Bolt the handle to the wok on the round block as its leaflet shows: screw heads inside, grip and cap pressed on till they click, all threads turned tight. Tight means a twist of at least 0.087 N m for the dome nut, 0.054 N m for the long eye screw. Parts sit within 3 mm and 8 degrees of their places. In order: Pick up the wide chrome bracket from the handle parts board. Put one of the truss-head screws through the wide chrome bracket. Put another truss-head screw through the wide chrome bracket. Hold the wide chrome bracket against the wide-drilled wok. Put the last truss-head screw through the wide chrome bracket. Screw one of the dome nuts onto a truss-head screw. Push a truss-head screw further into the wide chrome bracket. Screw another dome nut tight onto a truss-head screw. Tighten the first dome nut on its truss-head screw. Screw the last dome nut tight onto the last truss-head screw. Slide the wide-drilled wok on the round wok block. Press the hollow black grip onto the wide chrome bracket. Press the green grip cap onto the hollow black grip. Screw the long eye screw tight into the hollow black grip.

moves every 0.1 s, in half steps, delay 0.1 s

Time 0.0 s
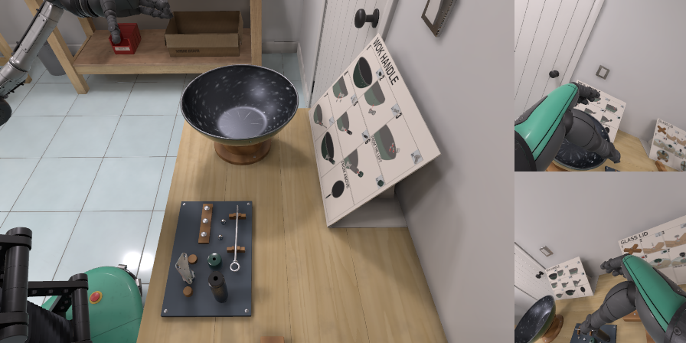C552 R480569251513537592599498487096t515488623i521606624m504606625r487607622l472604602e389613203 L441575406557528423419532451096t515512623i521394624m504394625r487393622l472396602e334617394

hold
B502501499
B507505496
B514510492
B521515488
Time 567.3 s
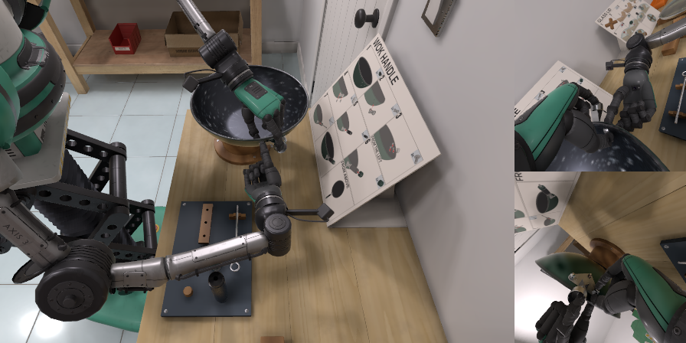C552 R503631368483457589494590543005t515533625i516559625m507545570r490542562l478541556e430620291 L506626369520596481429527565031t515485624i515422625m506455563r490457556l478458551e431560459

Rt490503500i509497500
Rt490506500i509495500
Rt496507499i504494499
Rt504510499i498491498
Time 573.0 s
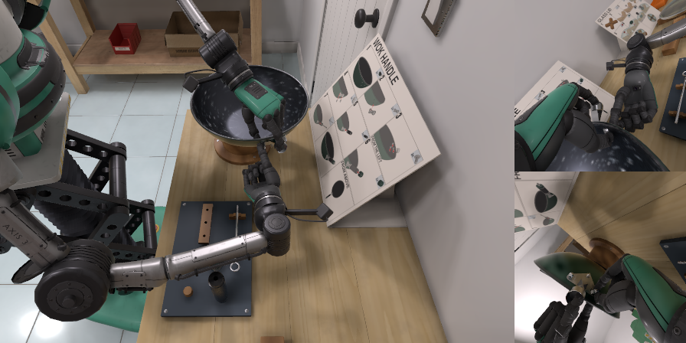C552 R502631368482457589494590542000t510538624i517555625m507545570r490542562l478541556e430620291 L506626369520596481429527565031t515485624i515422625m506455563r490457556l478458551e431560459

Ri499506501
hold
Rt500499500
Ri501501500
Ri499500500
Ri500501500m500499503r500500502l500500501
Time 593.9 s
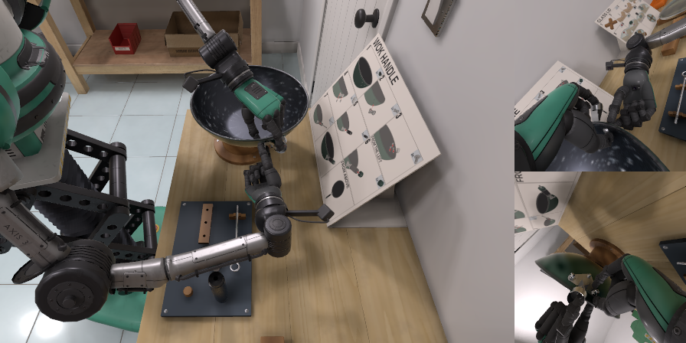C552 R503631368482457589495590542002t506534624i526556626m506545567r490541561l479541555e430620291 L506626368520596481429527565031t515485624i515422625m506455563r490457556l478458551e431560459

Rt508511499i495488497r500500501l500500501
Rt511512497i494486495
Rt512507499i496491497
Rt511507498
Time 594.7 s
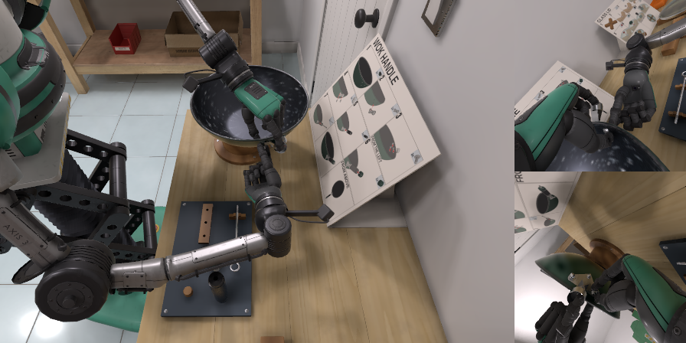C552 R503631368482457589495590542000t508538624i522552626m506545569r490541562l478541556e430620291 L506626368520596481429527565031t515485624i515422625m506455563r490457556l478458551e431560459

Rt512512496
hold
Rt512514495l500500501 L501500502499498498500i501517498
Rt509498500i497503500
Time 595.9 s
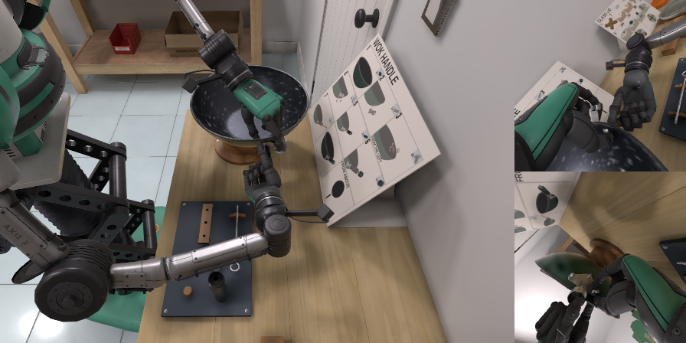C552 R503631368482457589495590542000t505535624i527555626m506545570r490541563l478541557e430620291 L505626368520596482429527565031t515485624i515423625m506455563r490457556l478458551e431560459

Rt511512498i494486496
Rt512508499i495490497
Ri496491497
Rt510508498
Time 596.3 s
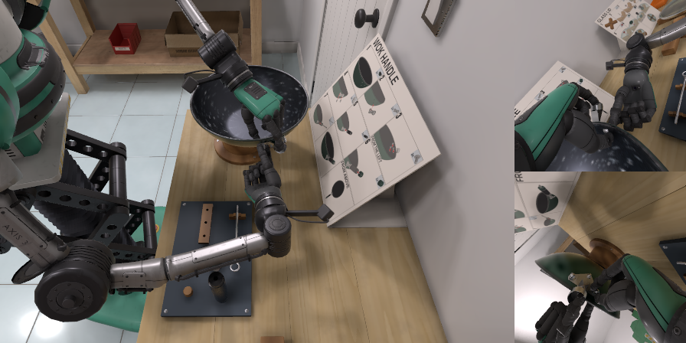C552 R503631368482457589495590542000t509538625i524551626m506545570r490541563l478541557e430620291 L505626368520596482429527565031t515485624i515423625m506455563r490457556l478458551e431560459

Rt510510497i496490496
Rt511511496i497490495
Rt511512496i497489495
Rt511513495i498489495
Rt511514495i498489495
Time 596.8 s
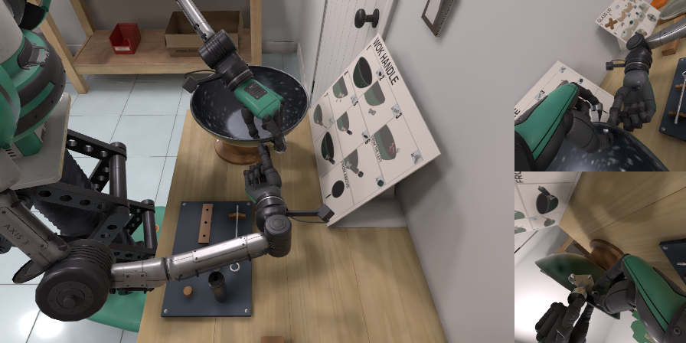C552 R503631368483457589495590542000t509536624i520551626m506545570r490541563l478541557e430620291 L506626368520596482429527565031t515485624i515423625m506455563r490457556l478458551e431560459

hold
Rt508514496
Rt509509498i501495498
Rt509500500i499505500 L502502504
Rt510496500i499508501
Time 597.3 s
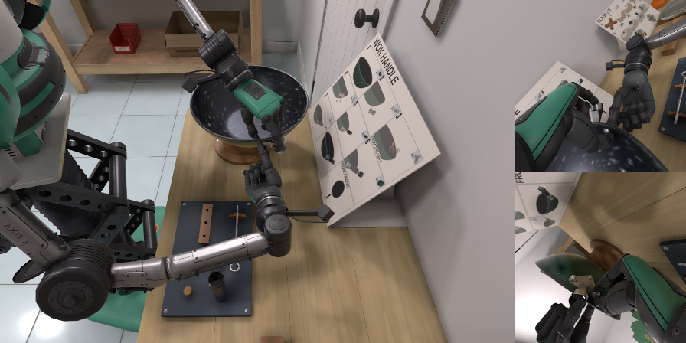C552 R503631368483457589495590542000t508534624i517551625m506545570r490541563l478541557e430620291 L505625368520596482429527565031t515486624i516423625m506455563r490457556l478458551e431560459

Rt508497500i499508500
R496498500500500500500t501498500
Ri500503499
Ri501502500
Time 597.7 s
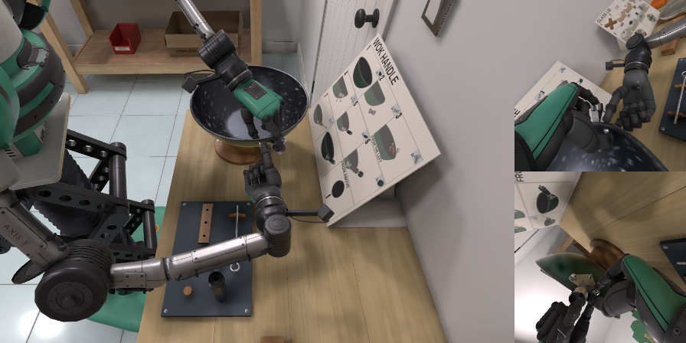C552 R502631368483457589495590543006t517530624i516559626m506545570r490541563l478541557e430620291 L505626368520596482429527565031t515485624i515423625m506455563r490457556l478458551e431560459

Rt500501500i500499500
Rt500501500i500501500m500499503r500500502l500499501
R501500502t499502500i499502500m500499504
Rm500499504r500500502l500500501
Rm500500502r500500502l500500501
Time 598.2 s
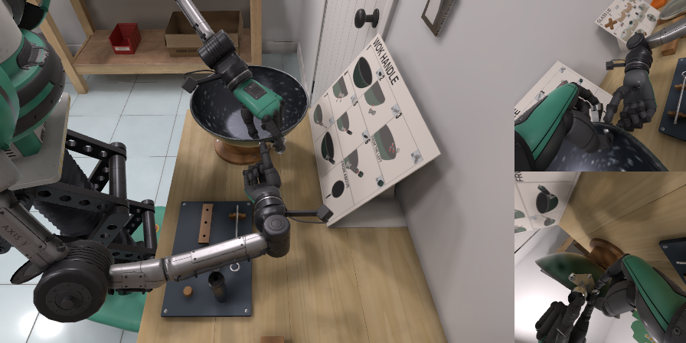C552 R503631368483457589495590543006t516531625i516560626m506544573r490541564l478540558e430620291 L505626368520596482429527565031t515485624i515423625m506455563r490457556l478458551e431560459

Rr500499501
Rr500499501l501499502
Rl501499501
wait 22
R500500500501500493500
R502500499501498484500
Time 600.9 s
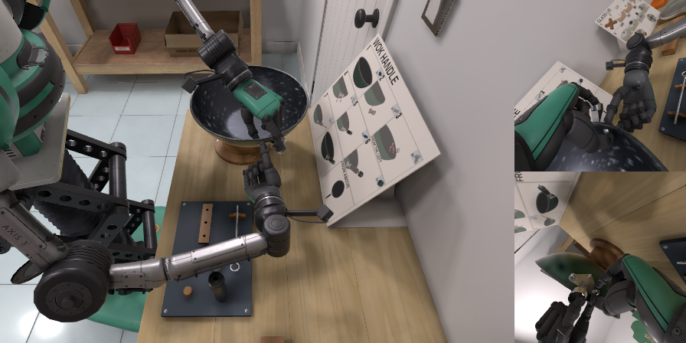C552 R503631368482457589495590543006t515532625i516561626m506544574r490540566l479539559e430620291 L505626368520596482429527565031t515485624i515423625m506455563r490457556l478458551e431560459

R503500501503498474500
R503498501504498467500
R501498502503500465500
R501498502503504465500
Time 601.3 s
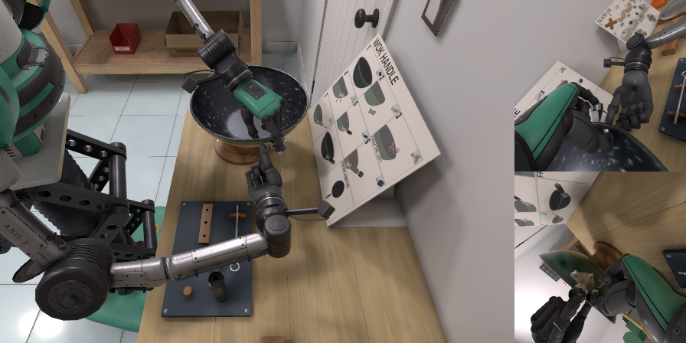C552 R503631368473460587512589545006t515532625i516561626m506544574r490540566l479539559e430621292 L505626368520596482429527565031t515485624i515423625m506455563r490457556l478458551e431560459

R500498500503508465500
R500500500504510467500
R501498502504510471500
R501500502504508480500
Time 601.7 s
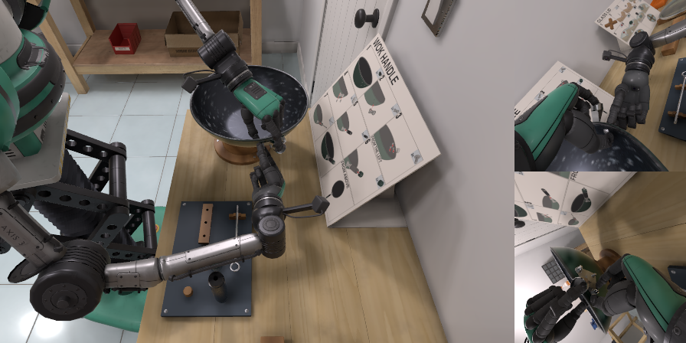C552 R502631368469464588533583546006t515532625i516561626m506544574r490540566l479539559e427622292 L505626368520596482429527565031t515485624i515423625m506455563r490457556l478458551e431560459

R500500500502504490500
hold
hold
hold
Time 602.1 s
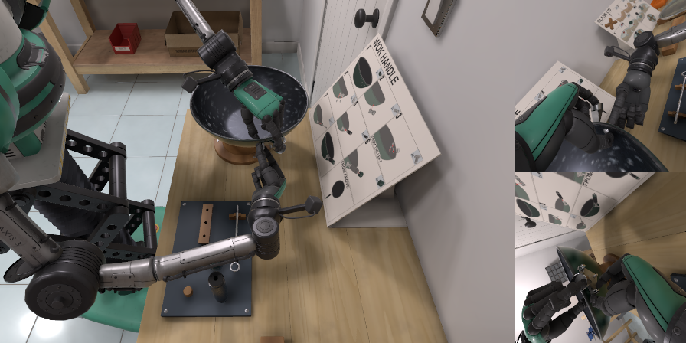C552 R503631368468465588542578546006t515532625i516561626m506544574r490540566l479539559e425623292 L505626368520596482429527565031t515485624i515423625m506455563r490457556l478458551e431560459

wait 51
R501498502500502496500 Lt503482497
R501498502501504488500
R498500501502508481500
R498500501505510478500
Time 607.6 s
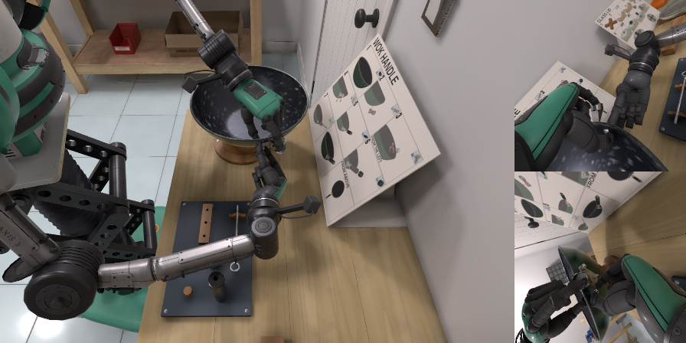C552 R503631368468467589547576545006t515532625i516561626m506544574r490540566l479539559e424623292 L505626368520596482429527565031t515485624i515423625m506455563r490457556l478458551e431560459

R498500501505512478500
R500498500504512476500
R500500500504510480500
R500498500502508486500
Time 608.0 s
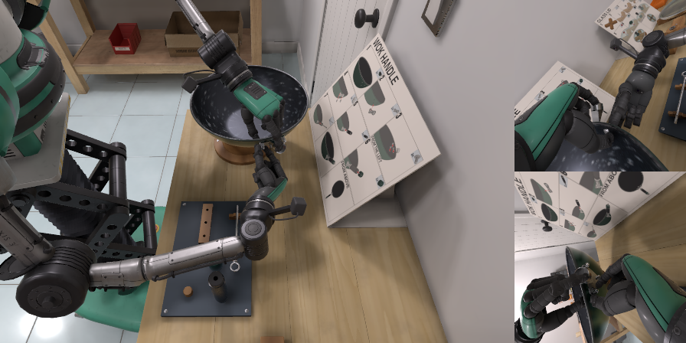C552 R502631368470469590562565543006t515532625i516561626m506544574r490540566l479539559e419626294 L505626368520596482429527565031t515485624i515423625m506455563r490457556l478458551e431560459

R501500502501504493500
hold
hold
hold
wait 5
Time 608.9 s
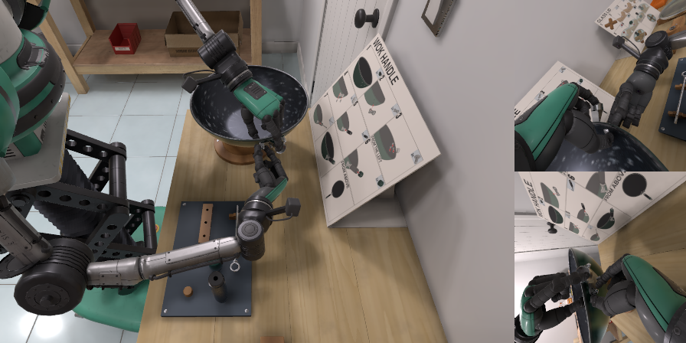C552 R503631368471470591566562542006t515532625i516561626m506544574r490540566l479539559e417626295 L505626368520596482429527565031t515485624i515423625m506455563r490457556l478458551e431560459

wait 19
R500498500
hold
R500498500
hold
hold
hold
Rt500503500i500496500
Rt500506500i501493500
Ri501493500
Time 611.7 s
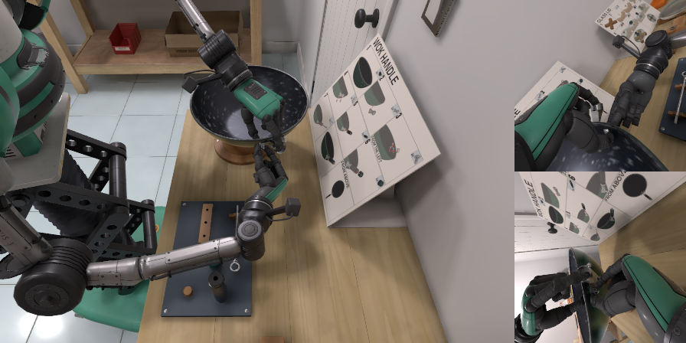C552 R503630368471470591566562542005t515533625i516561626m506544574r490540566l479539559e417626295 L505626368520596482429527565031t515485624i515423625m506455563r490457556l478458551e431560459

Ri501493500
Rt500506498i501492497
Rt501511496i502487495m500500497r500500497l500500498
Rt502516494i503484493l501500497
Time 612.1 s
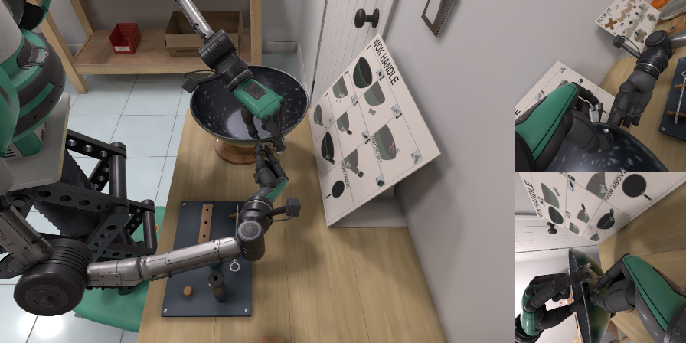C552 R503631368471470591566562542000t515535625i516556627m506544574r490540566l479539559e417626295 L505626368520596482429527565031t515485624i515423625m506455563r490457556l478458551e431560459

Rm500500497r500500497
Rt501516494m500500497r500500497l501501497
Rt501514495m500500497r500500497
Rm500500497r500500497l500500498
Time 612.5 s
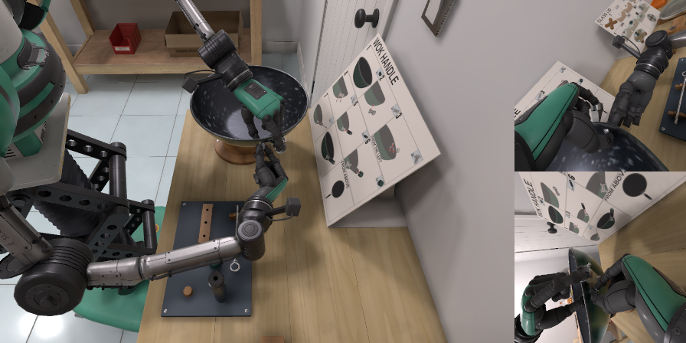C552 R503631368471470591566562542000t516536624i517557626m506544570r490540563l479539556e417626295 L505626368520596482429527565031t515485624i515423625m506455563r490457556l478458551e431560459

Rm500500497r500500497l500500498
hold
R502498499m500500497r500501497l500501498
hold
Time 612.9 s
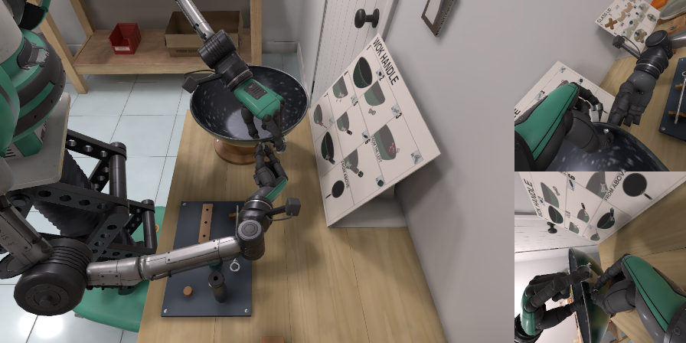C552 R502631368471470591566562542000t516537624i517557626m506544567r490540559l479540553e417626295 L505626368520596482429527565031t515485624i515423625m506455563r490457556l478458551e431560459

Rm500500497l500501498
hold
Rm500501498r499501499l500501499
hold
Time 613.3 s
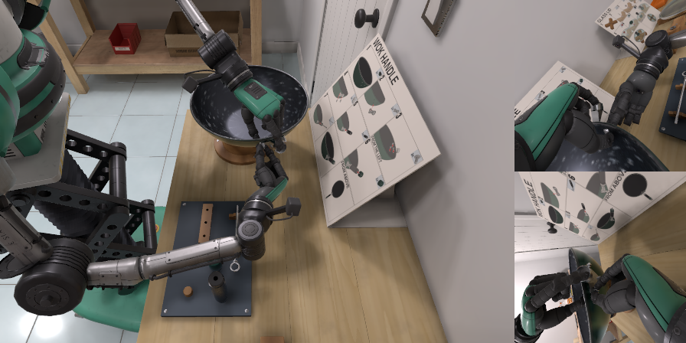C552 R503630368471470591566562542000t516537624i517557626m506545563r490541556l478542551e417626295 L505626368520596482429527565031t515485624i515423625m506455563r490457556l478458551e431560459

Rt501514495i502483493r499502499
Rt502522491i503476489
Rt502524490i504474487
Rt503525490i505473487
Ri504473487
hold
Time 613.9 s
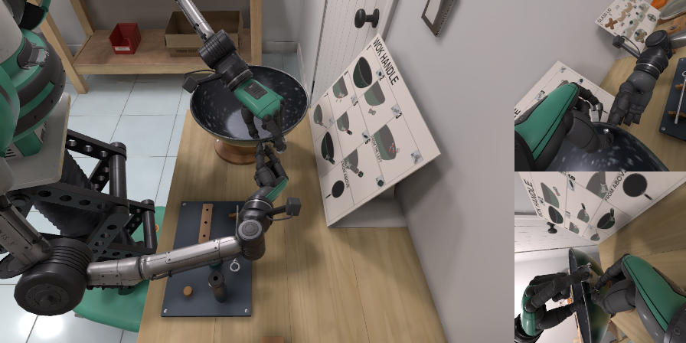C552 R503630368471470591566562542000t516537624i516556626m506545563r490542556l478542551e417626295 L506626368520596482429527565031t515485624i515423625m506455563r490457556l478458551e431560459

hold
Lt502482497
R502500499499496507500
R502500499499492521500
R502500499498490523500
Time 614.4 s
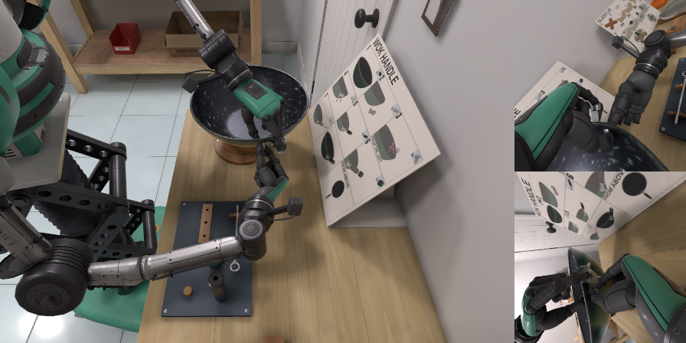C552 R503630368470468590561566543000t515537624i516556626m506545563r490542556l478542551e419626294 L505626368520596482429527565031t515485624i515423625m506455563r490457556l478458551e431561459

hold
hold
hold
R500500500496494515500
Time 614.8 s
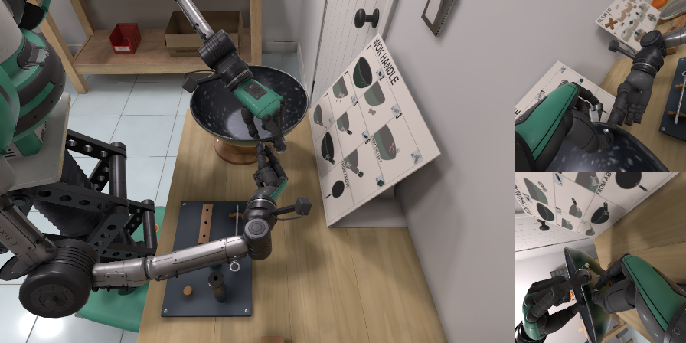C552 R503630368470467589556570545000t515537624i516556626m506545563r490542556l478542551e420625293 L505626368520596482429527565031t515485624i515423625m506455563r490457556l478458551e431561459

R500500500494488525500
R501500497494490520500
hold
R500500500
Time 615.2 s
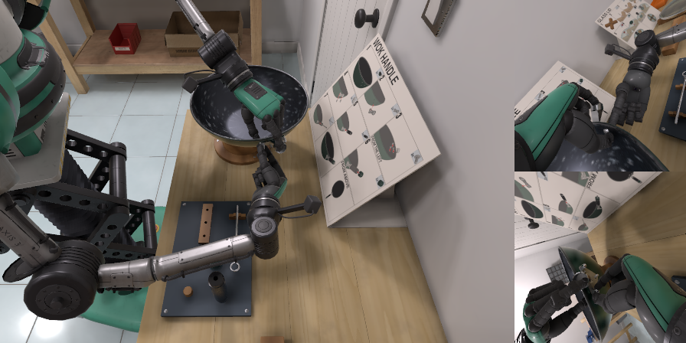C552 R503630368469466589545577545000t513538624i516556626m506545563r490542556l478542551e424623292 L505626368520596482429527565031t515485624i515423625m506455563r490457556l478458551e431560459

hold
Rt507524489
R500500500502498504500
R500500500499492512500
R500500500499490516500
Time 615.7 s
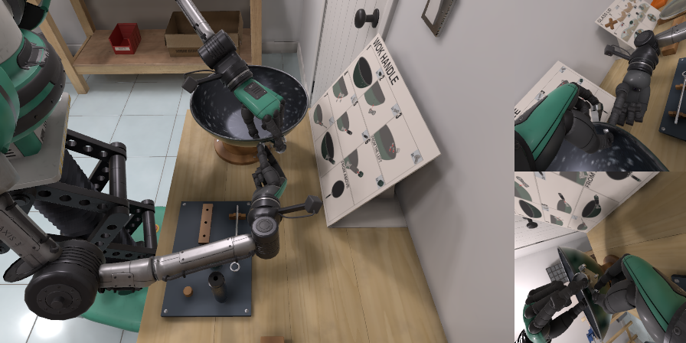C552 R503630368469465588542578546000t514537624i517556626m506545563r490542556l478542551e424623292 L505626368520596482429527565031t515485624i515423625m506455563r490457556l478458551e431561459

R500500500499494512500
hold
hold
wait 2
R500500500497496508500t508524490
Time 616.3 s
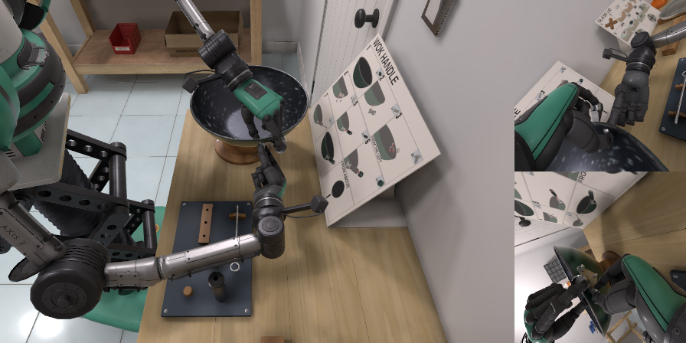C552 R503630368468464587536581547000t513538624i517556626m506545563r490542556l478542551e427622293 L505626368520596482429527565031t515485624i515423625m506455563r490457556l478458551e431561459

R500500500494492516500
R500500500495492513500
hold
hold
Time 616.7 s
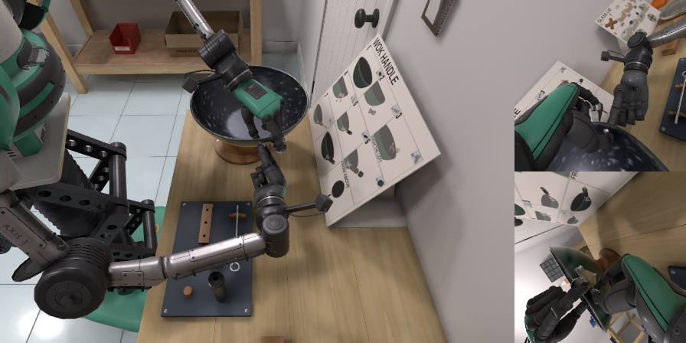C552 R503631368467464587527585546000t513537624i517556626m506545563r490542556l478542551e429621292 L505626368520596482429527565031t515485624i515423625m506455563r490457556l478458551e431560459

Rt509525490i504475488
R499498498500500504500
R497500499499498512500
R498500501499498516500t510525489
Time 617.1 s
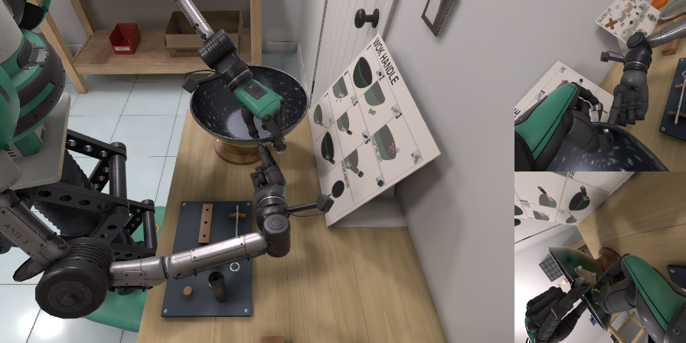C552 R503631368468463587524586545000t513537624i517556626m506545563r490542556l478542551e430621292 L505626368520596482429527565031t515485624i515423625m506455563r490457556l478458551e431561459

hold
R500498500500498504500
hold
hold
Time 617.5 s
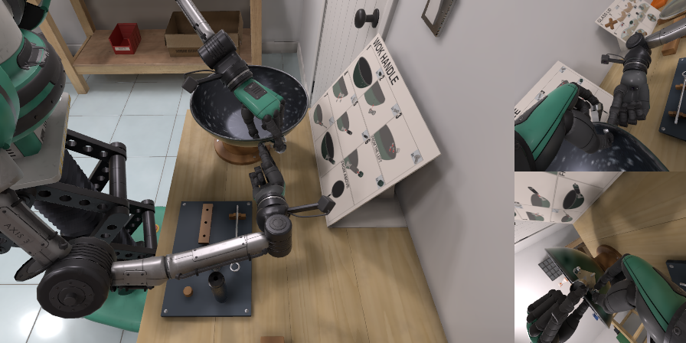C552 R503631368469462587519587546000t514537624i517556626m506545563r490542556l478542551e430620293 L505626368520596482429527565031t515485624i515423625m506455563r490457556l478458551e431561459

R500500500501500502500
R497500499500500509500
R497500499499498516500t511525489
R498498501498498514500
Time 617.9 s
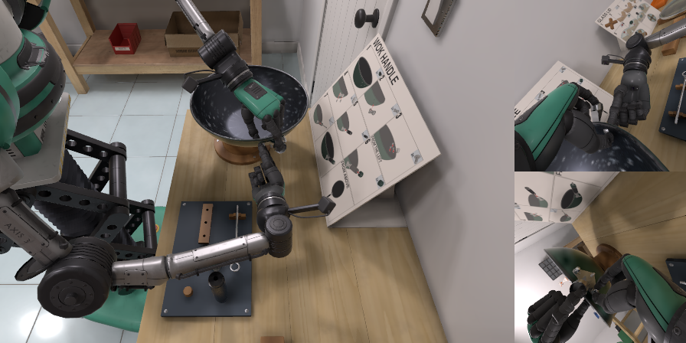C552 R503631368471460587514588545000t514537624i517556626m506545563r490542556l478542551e431620292 L505626368520596482429527565031t515485624i515423625m506455563r490457556l478458551e431560459

R500498500
hold
hold
hold
R500500500498498510500
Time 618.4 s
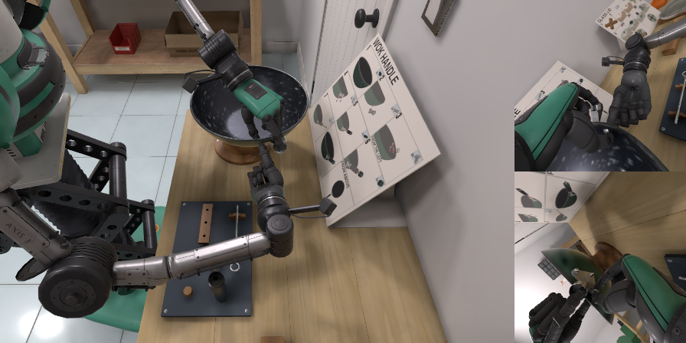C552 R503631368471460587512589545000t514537624i517556626m506545563r490542556l478542551e431620292 L505626368520596482429527565031t515485624i515423625m506455563r490457556l478458551e431560459

R498500501497496517500
hold
R500498500 Lt502482498
R500498500499500503500
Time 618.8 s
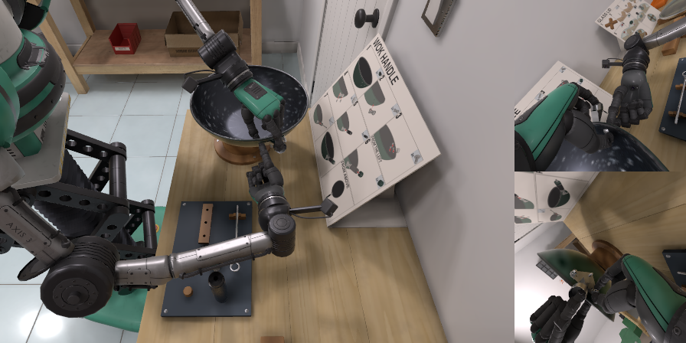C552 R503631368473459587504590544000t515537624i517556626m506545563r490542556l478542551e432620292 L505626368520596482429527565031t515485624i515423625m506455563r490457556l478458551e431560459

hold
hold
Rt511525489
R500498500501500502500
R500498500498498510500
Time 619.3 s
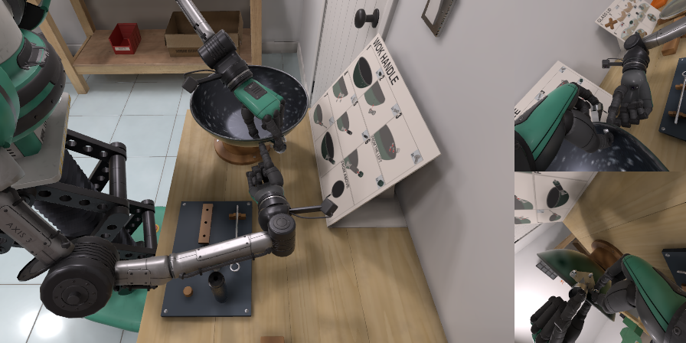C552 R503631368474459587504590544000t515537624i517556626m506545563r490542556l478542551e432620292 L505626368520596482429527565031t515485624i515423625m506455563r490457556l478458551e431560459

R500500500499498516500
R500500500499498512500
hold
hold
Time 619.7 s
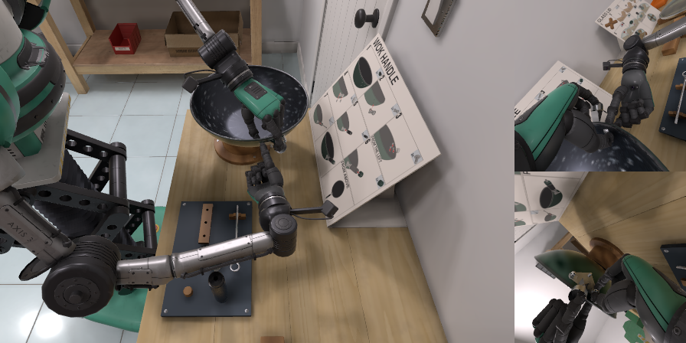C552 R503631368476458587496590543000t516537624i517556626m506545563r490542556l478542551e433619293 L505625368520596482429527564031t515485624i515423625m506455563r490457556l478458551e431560459

R500498500499500503500
R500498500499500512500
R497500499496500520500
R497498499496500515500
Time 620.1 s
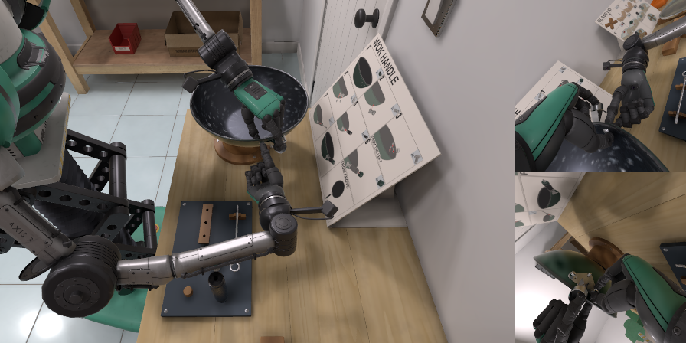C552 R503631368477457588494590542000t516537624i517556626m506545563r490542556l478542551e433619292 L505626368520596482429527564031t515485624i515423625m506455563r490457556l478458551e431560459

hold
hold
hold
R500500500500498509500
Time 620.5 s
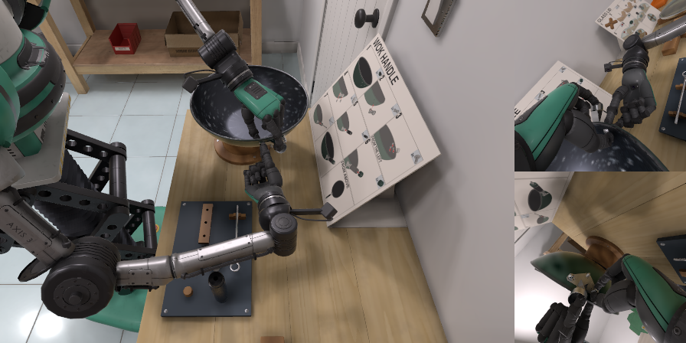C552 R502631368480458588488591541000t517537624i517556626m506545563r490542556l478542551e433619292 L506626368520596482429527564031t515485624i515423625m506455563r490457556l478458551e431560459

R500498500497498517500
R500498500498498514500
hold
hold
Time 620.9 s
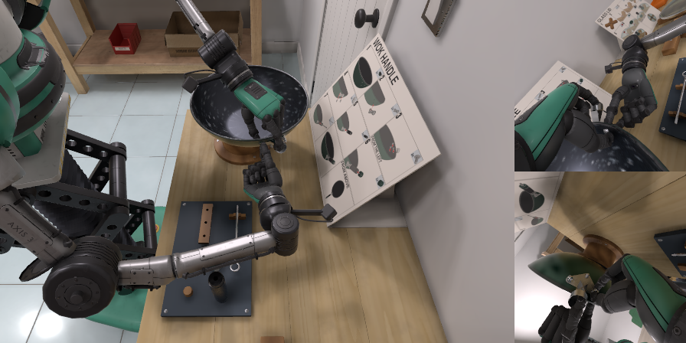C552 R502631368483457589480590540000t517537624i517556626m506545563r490542556l478542551e434618292 L505626368520596482429527564031t515485624i515423625m506455563r490457556l478458551e431560459

hold
R500498500497498508500
R500498500496494515500
R500498500497494512500
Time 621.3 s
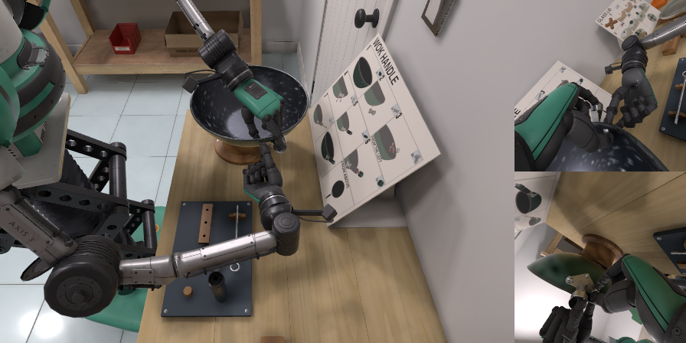C552 R503630368483457589475589538000t517537624i517556626m506545563r490542556l478542551e435618292 L505625368520596482429527564031t515485624i515423625m506455563r490457556l478458551e431560459

hold
hold
hold
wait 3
R497498499495504513500
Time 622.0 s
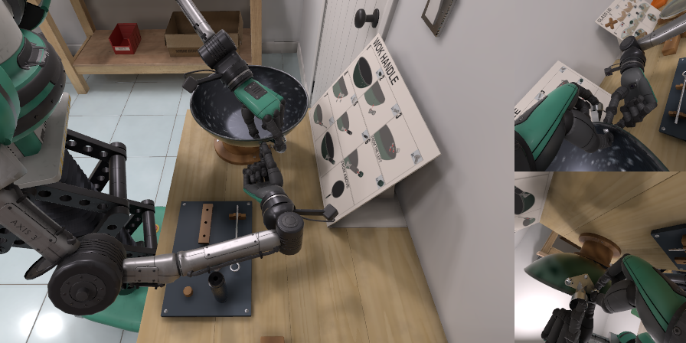C552 R503630368483457589473589537000t517537624i517556626m506545563r490542556l478542551e436618293 L506626368520596482429527564031t515485624i515423625m506455563r490457556l478458551e431560459

R497498499492506521500
R497498499493506519500
hold
hold
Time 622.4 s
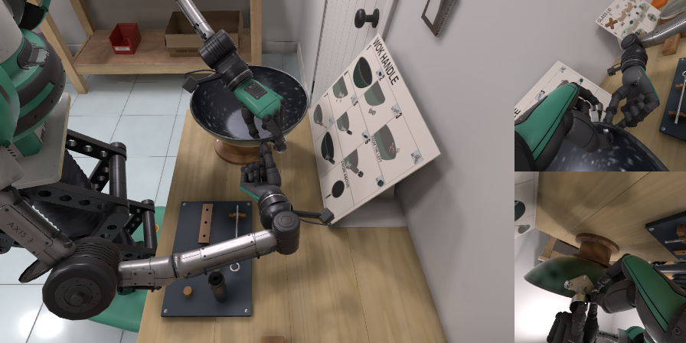C552 R502630368491460591465587535000t517537624i517556626m506545563r490542556l478542551e434618291 L506626368520596482429527564031t515485624i515423625m506455563r490457556l478458551e431560459

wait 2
Rt507522491i503478490
Rt503509497i501491497
Rt500499500i499500500
Ri499501500
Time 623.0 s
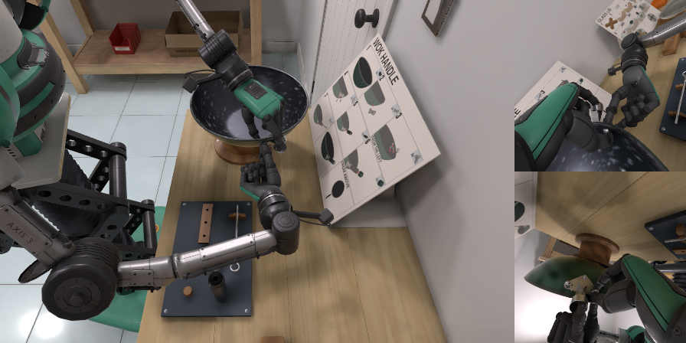C552 R503630368491460591465587535000t516536624i517557626m506545563r490542556l478542551e434618291 L506626368520596482429527564031t515485624i515423625m506455563r490457556l478458551e431560459

Rt501498500i500501500
Rt501498500i500501500
Rt501496500i500503499
hold
Rt500498500i500503499
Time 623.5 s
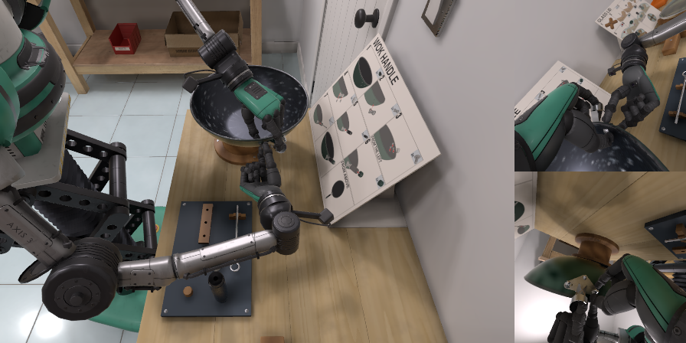C552 R502630367491460591465587535005t517532625i517560626m506545563r490542556l478542551e434618291 L506626368520596482429527564031t515485624i515423625m506455563r490457556l478458551e431560459

Rt499500500i499502500m500499503r500499502l500499502
Ri499500500m500500504r500499504l500499503
Rt499501500m500499508r501497505l501498506
Rt499501500r500499506l500499504
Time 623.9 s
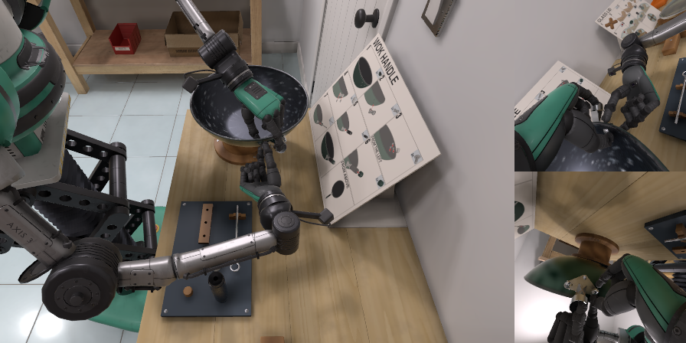C552 R502630367491460591465587535006t516532625i516562626m506544567r490541560l478540554e434618291 L506626368520596482429527564031t515485624i515423625m506455563r490457556l478458551e431560459

Rm500501504r500500504l500500503
Rm500500502r500501503l500500502
Rm500500502r500500502
Rm500500502r500500502
Rm500500502l501500501
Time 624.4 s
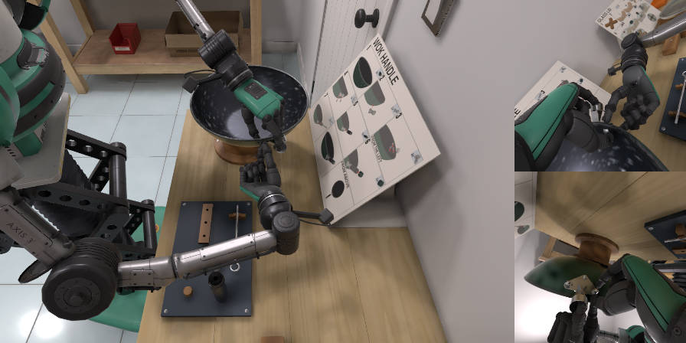C552 R502630367491460591465587535005t515532625i516561625m506544572r490540565l478540558e434618291 L506626368520596482429527564031t515485624i515423625m506455563r490457556l478458551e431560459

Rr500500501
Rm500500501
Rl500499501
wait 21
R500502496t499497500i499503500
R502506490
R503512483501498497500t500497500
